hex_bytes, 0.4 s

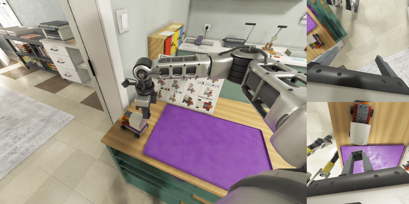R -30 388 356, 0 100 0, 20 0 98, 24. L -395 136 90, 0 100 0, -91 0 -41, 110. Base. Head -24 42. Camera 558, 0 67 74, 100 0 0

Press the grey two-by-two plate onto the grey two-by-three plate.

BC59536AB81A80CB7BFF1800800800800800800000800800800800800
